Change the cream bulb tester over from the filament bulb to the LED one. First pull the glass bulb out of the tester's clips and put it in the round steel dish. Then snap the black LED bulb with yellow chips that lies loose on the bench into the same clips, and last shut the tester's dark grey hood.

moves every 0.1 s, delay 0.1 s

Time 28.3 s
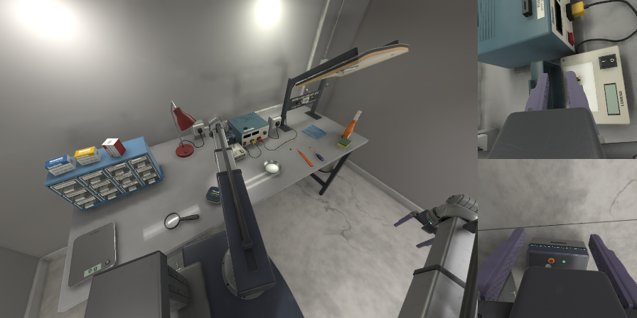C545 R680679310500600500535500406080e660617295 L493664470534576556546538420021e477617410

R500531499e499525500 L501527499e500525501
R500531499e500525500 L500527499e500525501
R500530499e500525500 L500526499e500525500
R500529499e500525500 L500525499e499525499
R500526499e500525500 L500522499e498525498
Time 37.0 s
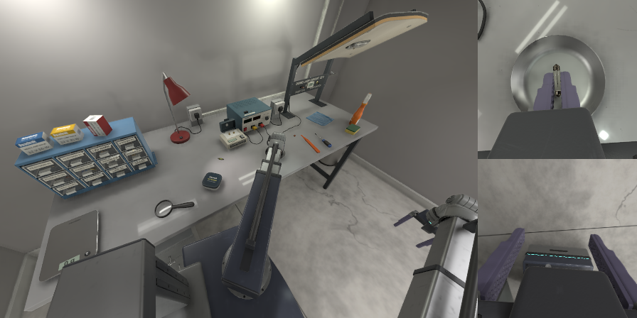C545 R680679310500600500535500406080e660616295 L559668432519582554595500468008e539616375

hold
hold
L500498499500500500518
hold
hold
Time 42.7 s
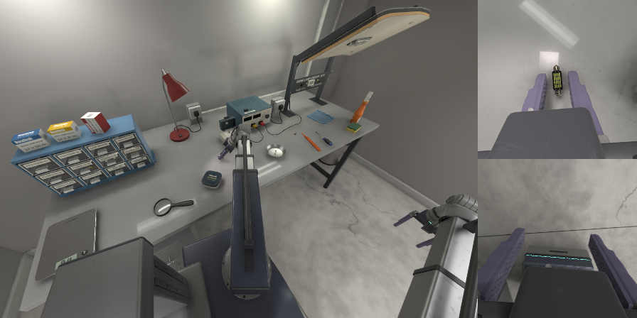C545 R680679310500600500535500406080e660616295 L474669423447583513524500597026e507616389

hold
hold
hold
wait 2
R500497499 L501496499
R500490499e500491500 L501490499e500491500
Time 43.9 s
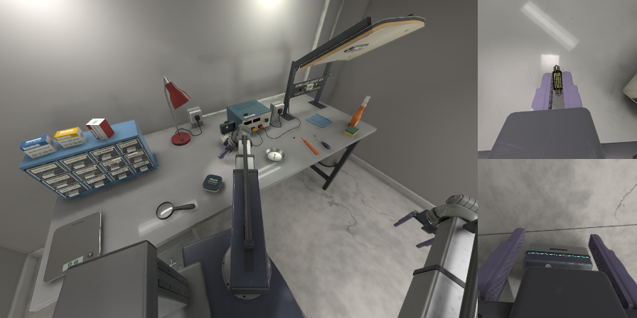C545 R680679310500600500535500406080e660617295 L474668423446583513524500597011e508617389

R500479499e500480500 L500480499e498480500
hold
hold
hold
L501499502501504500500
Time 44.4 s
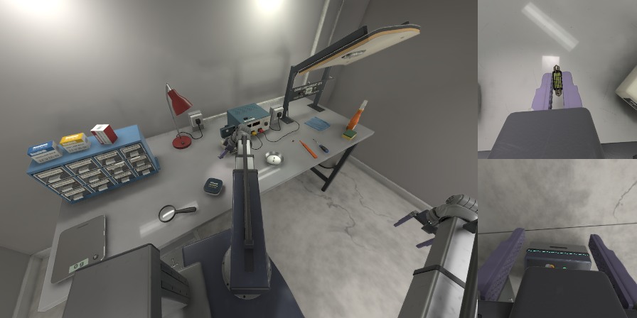C545 R680679310500600500535500406080e660616295 L474668423446583513524500597011e507616389

L502497505501508501500
L504496509501513502500
L505496512501517502500
L505496514501520502500
L504496514501521502500
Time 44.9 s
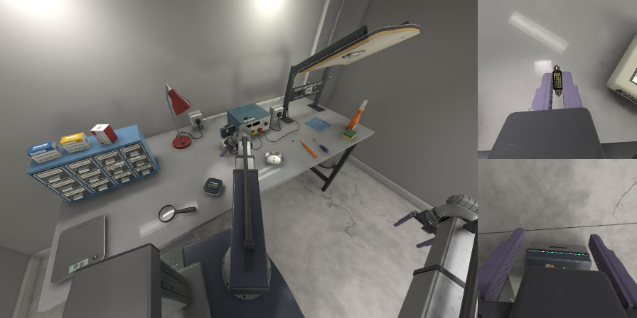C545 R680679310500600500535500406080e660616295 L475668427448582524542500591011e508616387

L505496515502521502500
L505496514502521501500
L505497514501521501500
L505497514501521501500
L505497515501521501500
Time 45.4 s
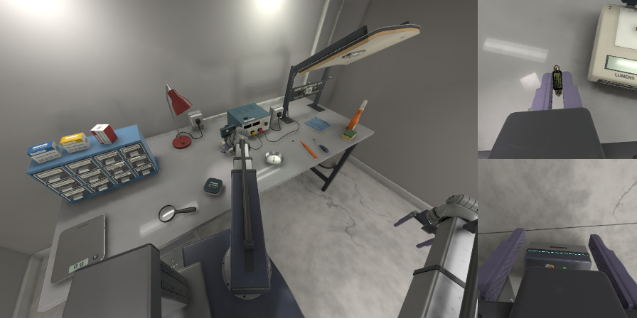C545 R680679310500600500535500406080e660616295 L478667435459580543573500568011e504616383

L506498514501521500500
L505498514501521500500
L505498514501521500500
L505499515500521500500
L505499514500521500500
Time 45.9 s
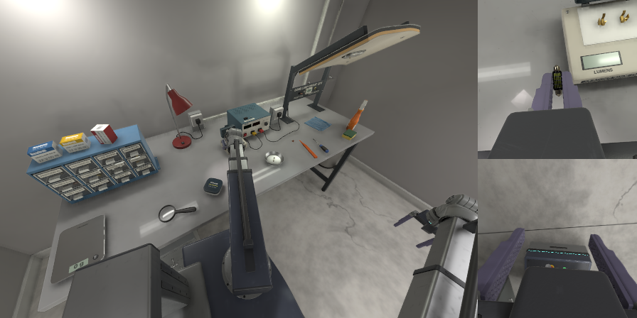C545 R680679310500600500535500406080e660616295 L480666442477580555592500539011e497616383

L506499514500521500500
L505499514500521500500
L506499514500521500500
L505499514500521500500
L506499514500521500500
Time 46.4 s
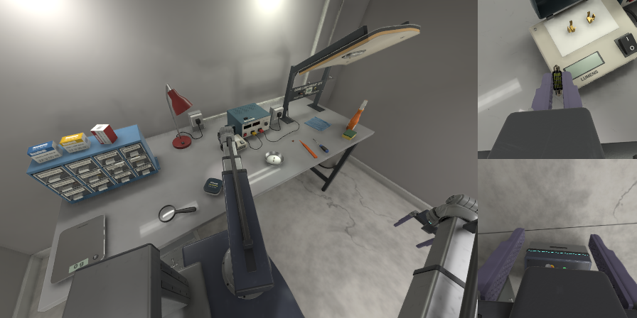C545 R680679310500600500535500406080e660616295 L483667450497580559600499505011e489616387

L505500514500521501500
L505500514500522501500
L505500514500521500500
L505499514500521500500
L506499514500521500500
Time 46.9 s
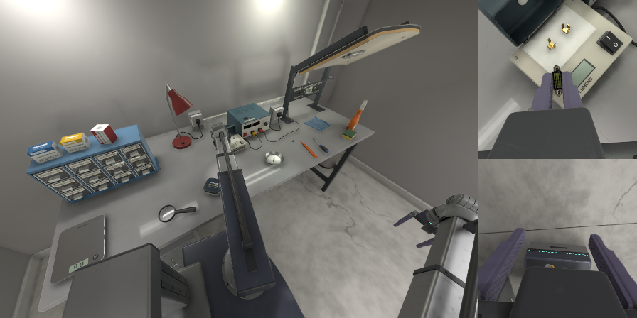C545 R680679310500600500535500406080e660616295 L486667457517581556596500470011e480616397

L506499513500521500500
L505500513499521500500
L505500514499521500500
L506499514500522501500
L506499514500521500500
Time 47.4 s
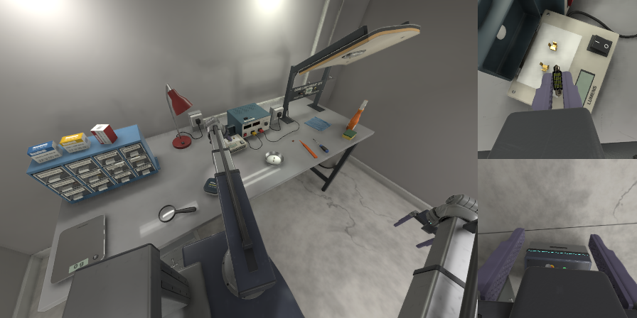C545 R680679310500600500535500406080e660616295 L488667463534582547581500442011e474616408

L505499513500521500500
L505499513500521500500
L505499513500520500500
L504499511500516500500
L503499508500512500500
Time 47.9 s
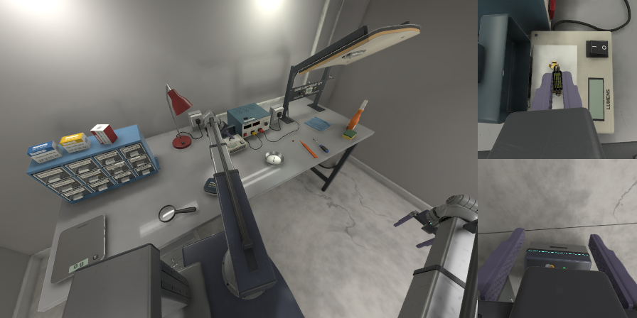C545 R680679310500600500535500406080e660616294 L491668470548582531555500417011e467616426

hold
hold
hold
hold
hold
L500500500500501502500
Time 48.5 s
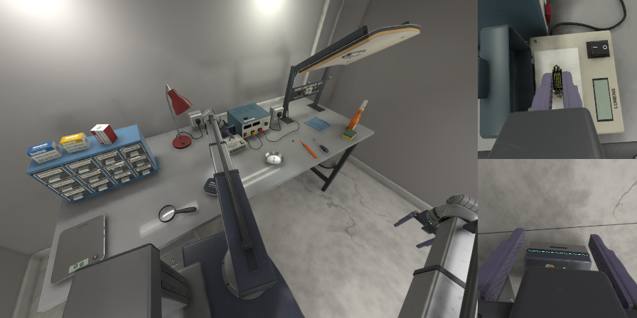C545 R680679310500600500535500406080e660616294 L491668471549582529550500414011e467616429

L500502500499501503500
L500503499498501504500
L500503499498500503500
L500502499499500503500
L501501499499500502500
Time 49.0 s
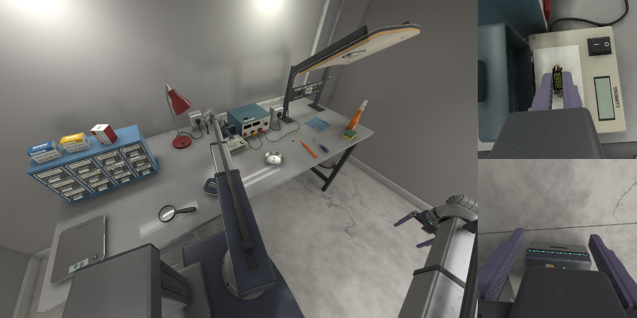C545 R680679310500600500535500406080e660616294 L491669471546585527549500413011e468616430

L501500499
L501499500499500501500
L501499500
hold
L501500500500500501500
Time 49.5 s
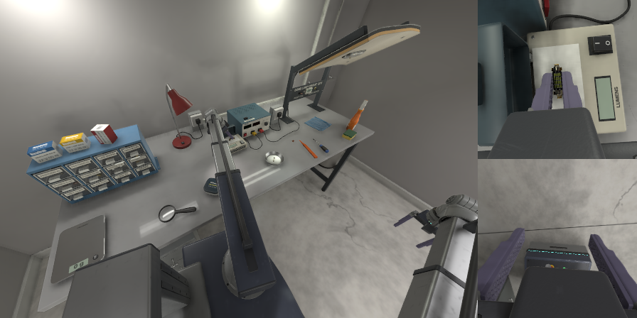C545 R680679310500600500535500406080e660616295 L491670472544586525549500413011e469616431

L501501500499500502500
hold
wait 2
L501499500500500500510
L501499500501500500506
hold
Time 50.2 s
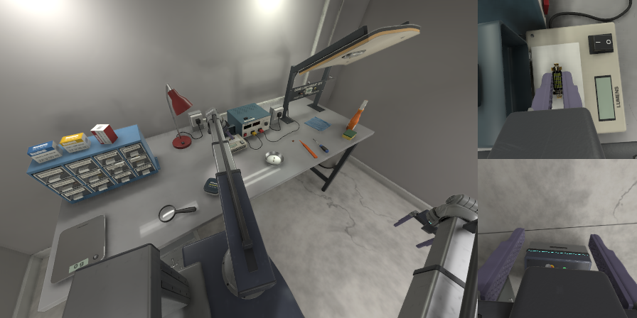C545 R680679310500600500535500406080e660616295 L491671472543587524549500413011e470616432

hold
L500498499500500500500
hold
L500497499500500499500
L501495499501500498500
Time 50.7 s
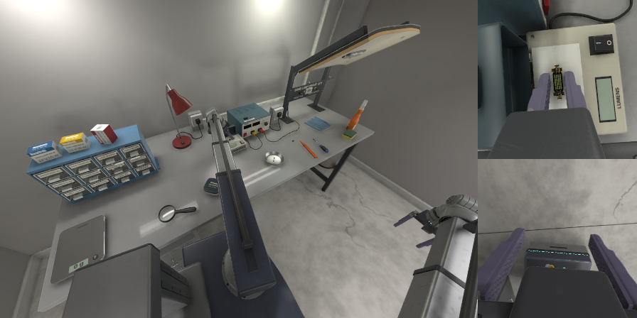C545 R680679310500600500535500406080e660616294 L491671472543587525549500413017e470616432

L501494500502500496500
L501493499503500496500
L500494499502500497500
hold
L500497500501500499500
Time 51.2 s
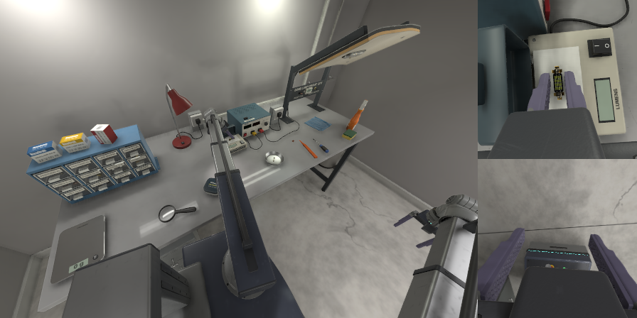C545 R680679310500600500535500406080e660616294 L492669472547584527549500413017e469616430

hold
hold
L500498499500500500483
hold
hold
hold
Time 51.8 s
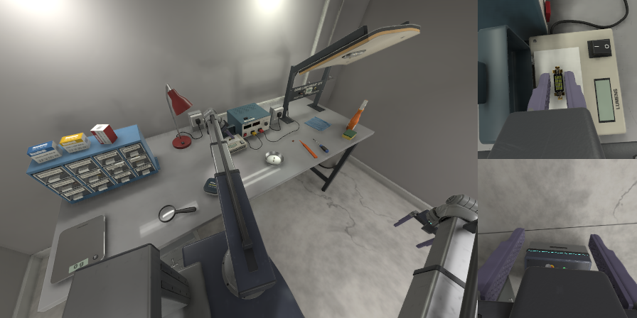C545 R680679310500600500535500406080e660616294 L491669472547584527549500413017e468616430

hold
hold
L501499499
L501500499499500501500
L501502499499500503500
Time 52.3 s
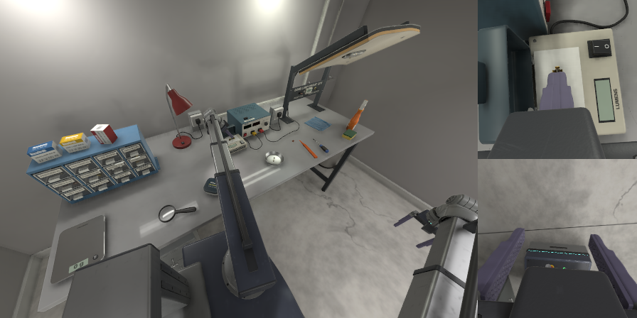C545 R680679310500600500535500406080e660616294 L492669472547584527549500413000e468616430

L500504500498500504500
L500505500497500505500
L500505500497500505500
L500506500497500505500
hold
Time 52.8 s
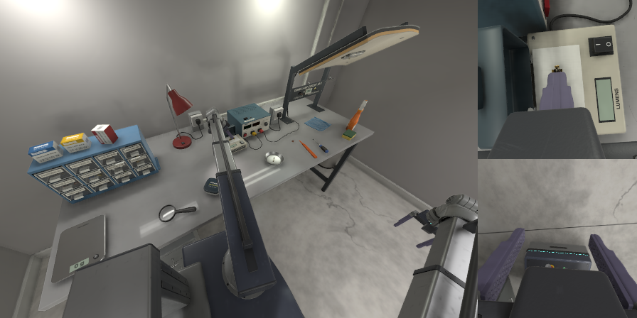C545 R680679310500600500535500406080e660616296 L492670473542587525550501413000e471616433

hold
R500501502
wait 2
R500499502 L500503500
R500493502e500493500 L500497500e503493501
R500487502e500486500 L500490500e503486502
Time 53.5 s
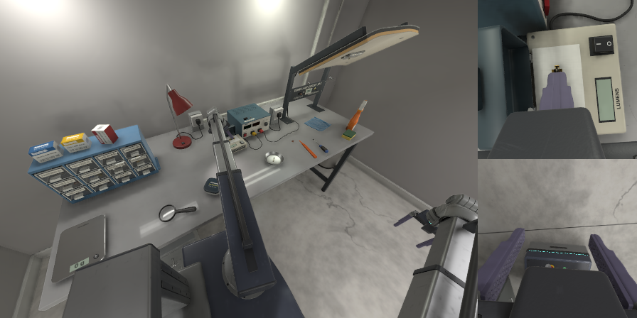C545 R680679311500600500535500406080e660616296 L491671473541588524550501413000e471616434

R500484501e500484500 L500486499e502484502
R501488498e500489500 L500488498e501489501
hold
R501499499
hold
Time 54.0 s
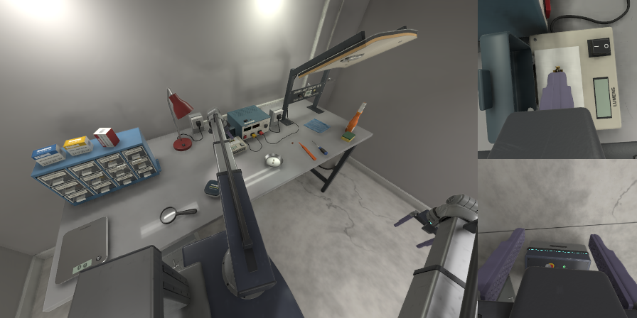C545 R680679310500600500535500406080e660616295 L492672472540589523549500413000e472616433

hold
R500499499
L501497499502500500500
L501496499505500501500
L501494499510501502500
L501491498515501504500
L501489498518500506500
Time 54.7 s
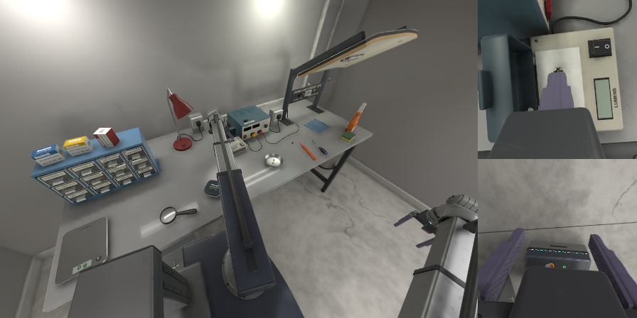C545 R680679310500600500535500406080e660616295 L492671472539588528549506413000e473616430

L501487498519500508500
L501486500519500510500
L500485501519500511500
L499482502518500510500
L498478504519501508500
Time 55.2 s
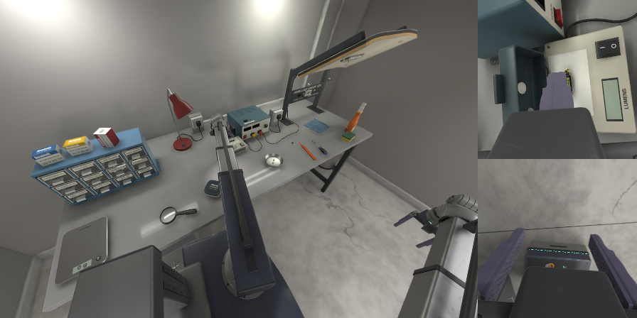C545 R680679310500600500535500406080e660616295 L492666472528580554545538419000e479616414

L496474507519503506500
L494471511520505504500
L488471518518505503500
L482477529514504502500
L476484540509503501500
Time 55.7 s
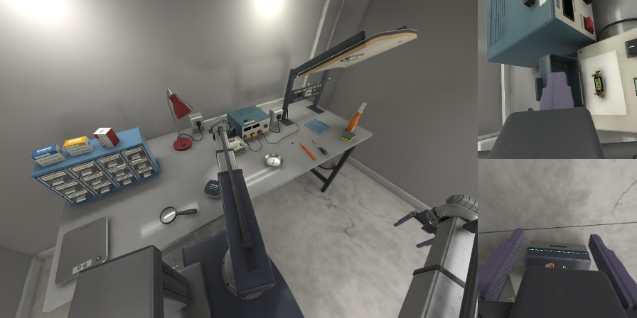C545 R680679310500600500535500406080e660616295 L489655477525562575537565434000e479616405

L472492547504501500500
L474501544498499499500
L480511535492497498500
L487520523486495498500
L494525511483494499500
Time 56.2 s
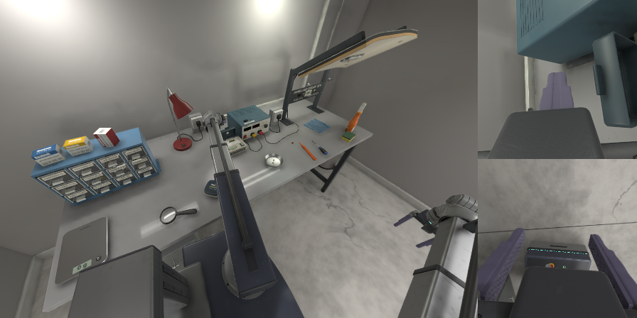C545 R680679310500600500535500406080e660616295 L478654497526559576536567435000e468616424

L499526502481494500500
L502524495482494500500
L506516489487496500500
L510502483497499500500
L512490478506502500500
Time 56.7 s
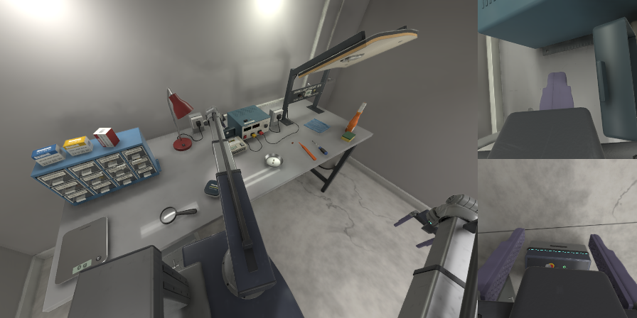C545 R680679310500600500535500406080e660616294 L477665498520578559543547423000e470616436

L513484476510503500500
L514484475510503500500
L515487473508502500500
L517491471
L518497469501500500500
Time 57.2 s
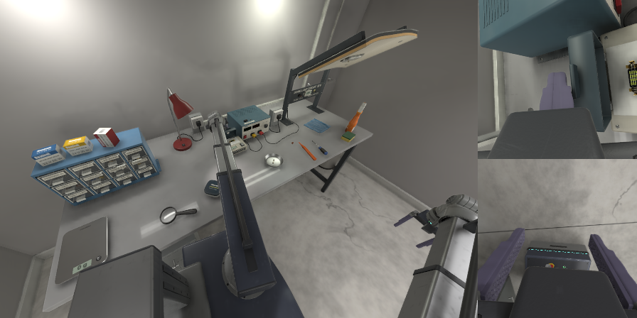C545 R680679310500600500534500406080e660616295 L483660487522570567541556428000e475616420

L519503468496499500500
L519509468492498500500
L517514471489497500500
L514517475486496501500
L511518481485496501500
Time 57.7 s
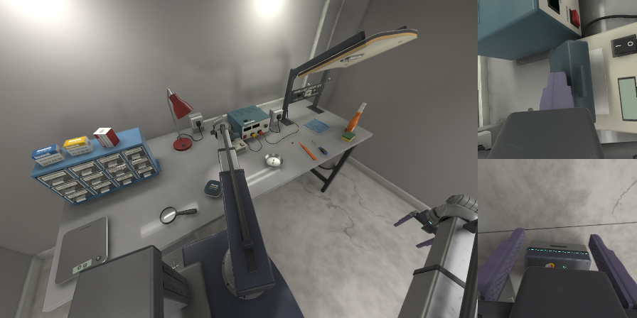C545 R680679310500600500535500406080e660616295 L492663473521575563542551425000e483616408

L507515489487496502500
L503509496491497501500
L501504498495499501500
L500499499499500500500
L500495499503501500500
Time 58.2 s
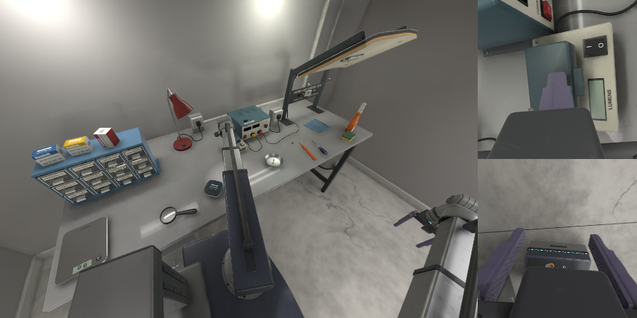C545 R680679310500600500535500406080e660616295 L495670468516585550546538420000e488616412

L500491498506502499500
L500489498508503499500
L500489498507502499500
hold
hold
